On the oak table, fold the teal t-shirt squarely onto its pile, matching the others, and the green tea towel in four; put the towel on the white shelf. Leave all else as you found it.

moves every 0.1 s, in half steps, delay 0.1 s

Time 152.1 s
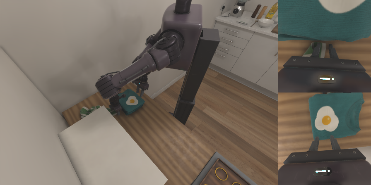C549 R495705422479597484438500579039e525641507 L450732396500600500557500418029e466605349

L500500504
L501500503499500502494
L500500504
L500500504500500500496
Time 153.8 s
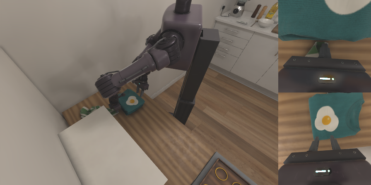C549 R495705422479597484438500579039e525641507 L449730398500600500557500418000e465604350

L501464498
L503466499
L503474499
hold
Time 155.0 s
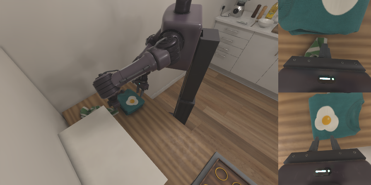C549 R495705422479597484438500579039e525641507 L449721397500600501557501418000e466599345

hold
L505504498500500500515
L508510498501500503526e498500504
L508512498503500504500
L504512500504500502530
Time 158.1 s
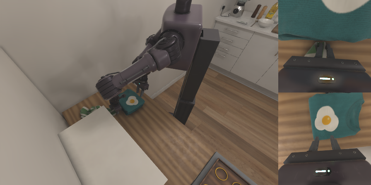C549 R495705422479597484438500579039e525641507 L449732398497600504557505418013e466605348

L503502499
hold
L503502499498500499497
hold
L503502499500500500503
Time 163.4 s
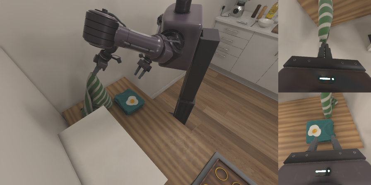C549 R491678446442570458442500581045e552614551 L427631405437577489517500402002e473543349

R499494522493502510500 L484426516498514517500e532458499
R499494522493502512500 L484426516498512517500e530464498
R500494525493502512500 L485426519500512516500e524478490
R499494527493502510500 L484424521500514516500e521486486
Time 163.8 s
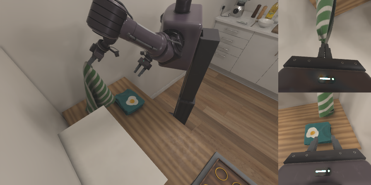C549 R491676452436563455443500582046e559611553 L423615409427568494507500400002e480535348

R497496526493502510503 L482424520499514518500
R499498527493504512500 L481426519499514518500
R499496527493504512504 L480426521500514516500
R499496527492502511500 L481424522502514517500
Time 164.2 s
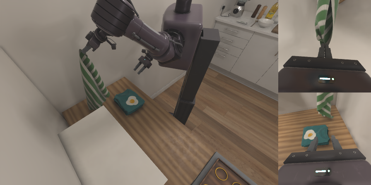C549 R490675458430554453444500583046e565607555 L419599414419559502497500400002e484532344

R499498527493502510500 L484428521502514517500e517496484
R500498516496502507500 L492456511501510510500
hold
L501498498
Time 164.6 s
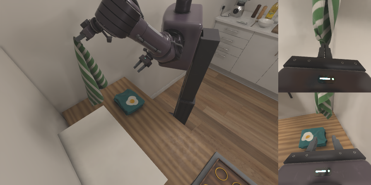C549 R490675463426547452446500584050e569604556 L415585418414550511488500401002e488531341

L501500498
R501500498
hold
L505500498
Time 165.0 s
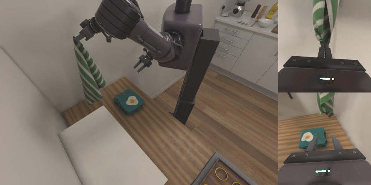C549 R489675463426547452446500584050e568605556 L415585418414550511487500401002e488532341

R502500496 L505500496
hold
hold
hold
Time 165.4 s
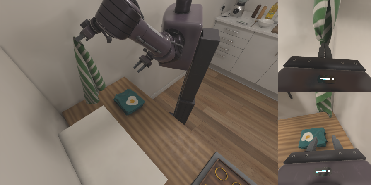C549 R489675463426547452446500584050e568605556 L415585418414550511487500401002e488532340

hold
hold
hold
hold
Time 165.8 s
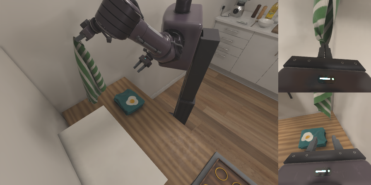C549 R489675463426547452446500584050e568605556 L415585418414550511487500401002e488532340

hold
hold
hold
hold
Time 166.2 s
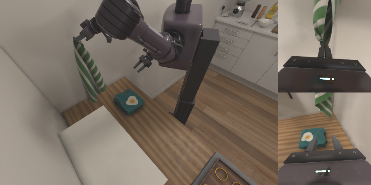C549 R489675463426547452446500584050e568605556 L415585418414550511487500401002e488532340

hold
hold
hold
hold
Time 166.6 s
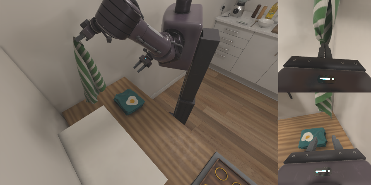C549 R489675463426547452446500584050e568605556 L415585418414550511487500401002e488532340

hold
hold
hold
hold
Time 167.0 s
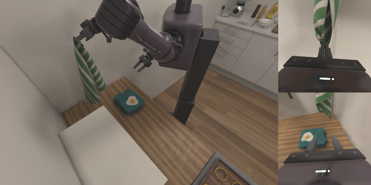C549 R489675463426547452446500584050e568605556 L415585418414550511487500401002e488532340

hold
hold
hold
hold
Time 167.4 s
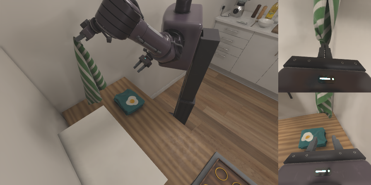C549 R489675463426547452446500584050e568605556 L415585418414550511487500401002e488532340

hold
hold
hold
hold
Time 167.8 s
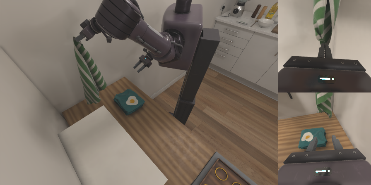C549 R489675463426547452446500584050e568605556 L415585418414550511487500401002e488532340

hold
hold
hold
hold
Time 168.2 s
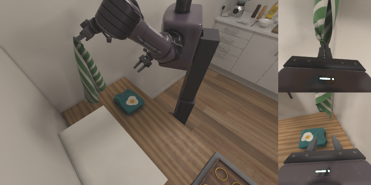C549 R489675463426547452446500584050e568605556 L415585418414550511487500401002e488532340

hold
hold
hold
hold
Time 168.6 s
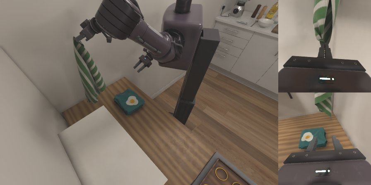C549 R489675463426547452446500584050e568605556 L415585418414550511487500401002e488532340

hold
hold
hold
hold
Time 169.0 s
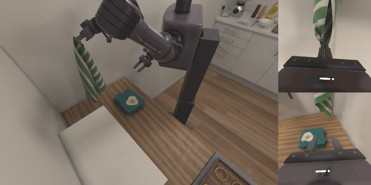C549 R489675463426547452446500584050e568605556 L415585418414550511487500401002e488532340

hold
hold
hold
hold
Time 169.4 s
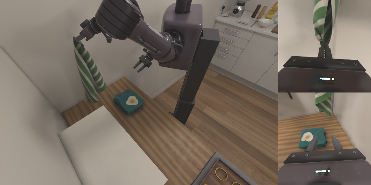C549 R489675463426547452446500584050e568605556 L415585418414550511487500401002e488532340

hold
hold
hold
hold
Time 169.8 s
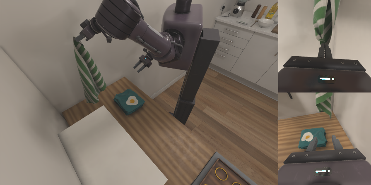C549 R489675463426547452446500584050e568605556 L415585418414550511487500401002e488532340

hold
hold
hold
hold
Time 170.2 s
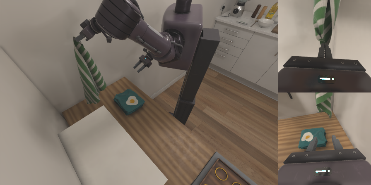C549 R489675463426547452446500584050e568605556 L415585418414550511487500401002e488532340

hold
hold
hold
hold
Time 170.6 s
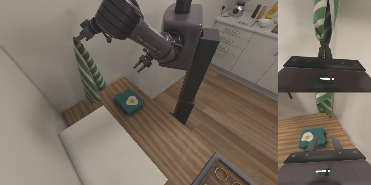C549 R489675463426547452446500584050e568605556 L415585418414550511487500401002e488532340

hold
B497499504
B489497515
B478494531
B467491547
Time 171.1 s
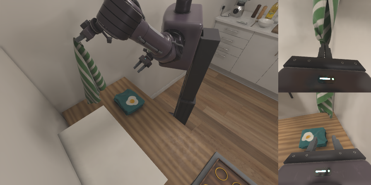C549 R490675462427547451444500583050e568605556 L416586416414550509489500401002e491532339

B459488558
B454486565
B452485567
B454486565
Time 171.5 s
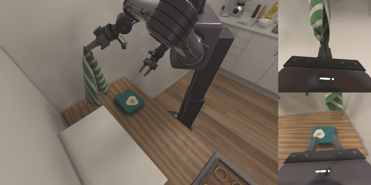C549 R504675448436547439431500572050e564605555 L440585390413550495506500400002e526532327

B459487559
B466490549
B476493536
L498500499500498500500 B487496520
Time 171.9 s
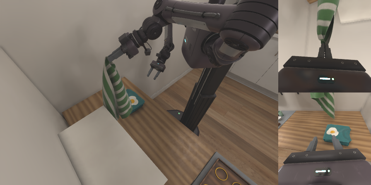C549 R520675438448547429419500559050e559605553 L468585369416550479524500403002e563532323

B495499508
L494502499 B495501510
B488500523
B480500537
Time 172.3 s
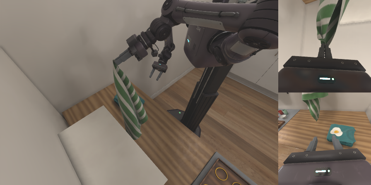C549 R523675435452547426416500555050e558605552 L474585364417550474529500404002e572532323

B473500549
B468499558
B464498566
B463499570
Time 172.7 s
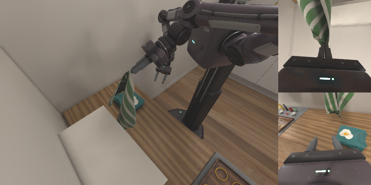C549 R535675425463547420409500542050e552605545 L497585347422550463543500410002e600531320

B462499573
B462498573
B463498570
B465499565
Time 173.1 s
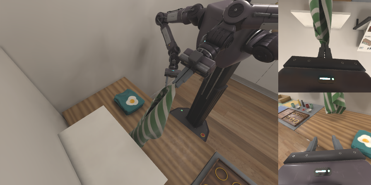C549 R555675412482547414402500521050e545605533 L535585327432550447562500421002e641532325

B469499558
B474499548
B480500538
B487500525
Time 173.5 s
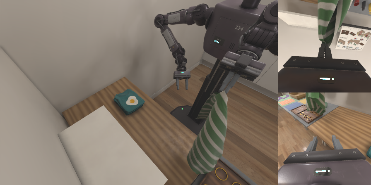C549 R574675406497547412400500503050e541605523 L570585319442550435575500434002e673532335

B495500512
hold
hold
hold
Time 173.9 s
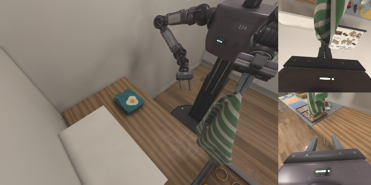C549 R578675404502547412400500498050e540605520 L578585318446550432578500438002e681532339

hold
hold
hold
hold
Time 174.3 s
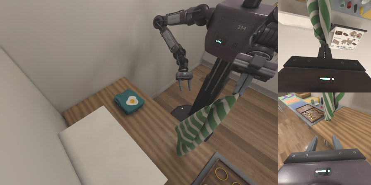C549 R578675404502547412400500498050e540605520 L577585318446550432578500438002e681532339

hold
hold
hold
hold
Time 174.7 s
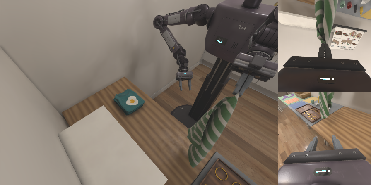C549 R578675404502547412400500498050e540605520 L577585317446550432578500438002e681532339

hold
hold
hold
hold
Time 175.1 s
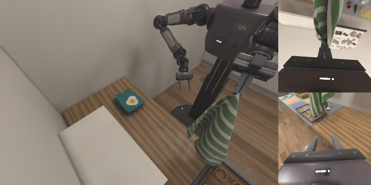C549 R578675404502547412400500498050e540605520 L578585318446550432578500438002e681532339

hold
hold
hold
hold
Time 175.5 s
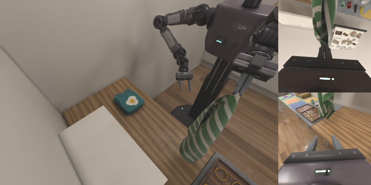C549 R578675404502547412400500498050e540605520 L577585318446550432578500438002e681532339

hold
hold
hold
hold
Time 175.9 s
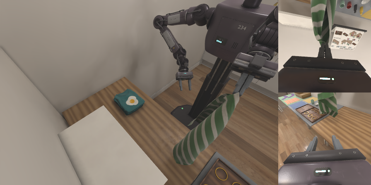C549 R578675404502547412400500498050e540605520 L577585318446550432578500438002e681532339

hold
hold
hold
hold
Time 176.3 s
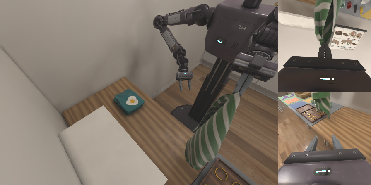C549 R578675404502547412400500498050e540605520 L577585318446550432578500438002e681532339

hold
hold
hold
hold
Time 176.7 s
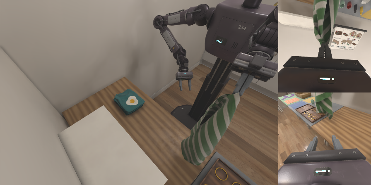C549 R578675404502547412400500498050e540605520 L577585318446550432578500438002e681532339

hold
hold
hold
hold
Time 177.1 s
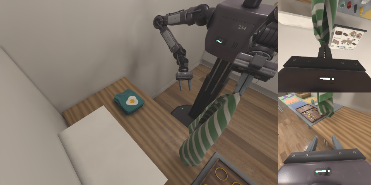C549 R578675404502547412400500498050e540605520 L577585318446550432578500438002e681532339

hold
hold
hold
hold
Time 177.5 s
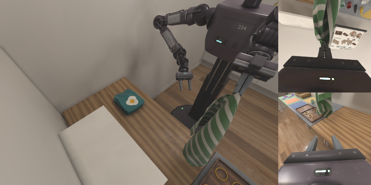C549 R578675404502547412400500498050e540605520 L577585318446550432578500438002e681532339

hold
hold
hold
hold
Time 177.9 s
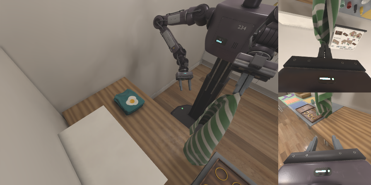C549 R578675404502547412400500498050e540605520 L577585318446550432578500438002e681532339

hold
hold
hold
hold
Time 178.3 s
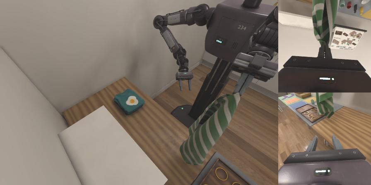C549 R578675404502547412400500498050e540605520 L577585318446550432578500438002e681532339

hold
hold
hold
hold
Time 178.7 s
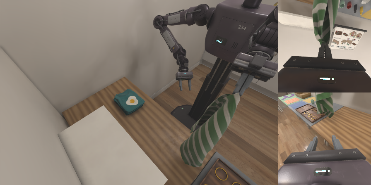C549 R578675404502547412400500498050e540605520 L577585318446550432578500438002e681532339

hold
hold
hold
hold
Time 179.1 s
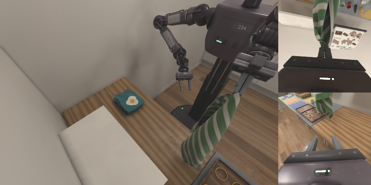C549 R578675404502547412400500498050e540605520 L577585318446550432578500438002e681532339

hold
hold
hold
hold
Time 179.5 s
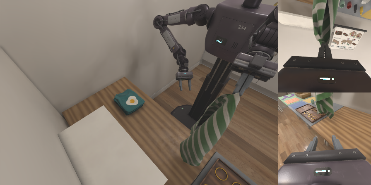C549 R578675404502547412400500498050e540605520 L577585318446550432578500438002e681532339

hold
hold
hold
hold
